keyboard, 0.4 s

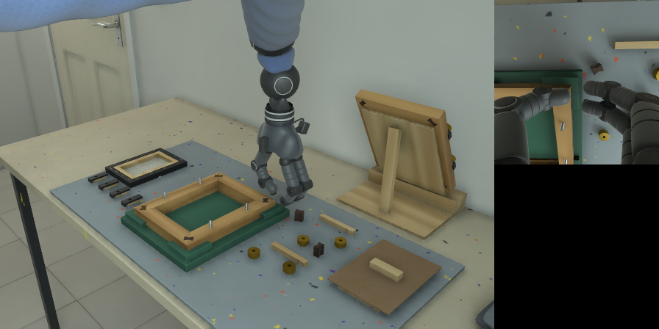R 61 545 949, 1 100 3, 62 2 -78, 16, tips 0 -20 159, 15 18 161, -15 18 160. Base. Camera 614, -1 44 90, 100 1 0

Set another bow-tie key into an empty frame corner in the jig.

> d41 f10 s5 k1 e24 j1
